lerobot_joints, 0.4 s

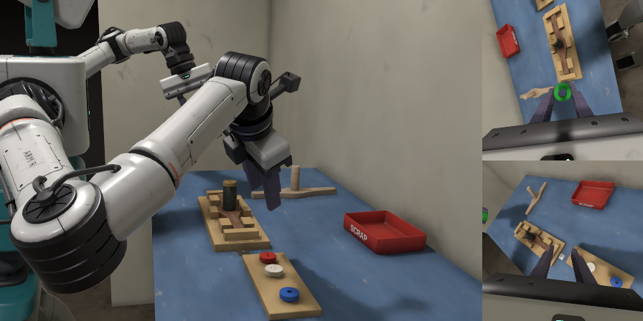R joints 32 73 -9 122 -80 81 28, 428 -259 137, 35 50 -79, 28 -86 -42, 45. L joints 120 48 -97 121 -78 75 148, 431 117 171, 31 -24 -92, -91 22 -36, 41. Torso joints 297. Base. Camera 129 -975 375, 33 92 -23, 94 -33 2
{"right_j1.pos": 32.2, "right_j2.pos": 73.2, "right_j3.pos": -9.4, "right_j4.pos": 122.2, "right_j5.pos": -79.8, "right_j6.pos": 81.3, "right_j7.pos": 28.5, "right_grip.pos": 35, "left_j1.pos": 120.5, "left_j2.pos": 47.8, "left_j3.pos": -96.7, "left_j4.pos": 120.5, "left_j5.pos": -77.7, "left_j6.pos": 74.8, "left_j7.pos": 148.1, "left_grip.pos": 32, "t1.pos": 296.7, "forward.pos": 0.0, "left.pos": 0.0, "turn_left.pos": 0.0}

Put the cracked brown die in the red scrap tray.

{"right_j1.pos": 51.2, "right_j2.pos": 59.5, "right_j3.pos": -27.5, "right_j4.pos": 120.7, "right_j5.pos": -85.3, "right_j6.pos": 86.3, "right_j7.pos": 38.1, "right_grip.pos": 35, "left_j1.pos": 120.3, "left_j2.pos": 47.9, "left_j3.pos": -96.8, "left_j4.pos": 120.7, "left_j5.pos": -77.9, "left_j6.pos": 74.6, "left_j7.pos": 148.2, "left_grip.pos": 24, "t1.pos": 298.5, "forward.pos": -0.1, "left.pos": 0.0, "turn_left.pos": 0.0}
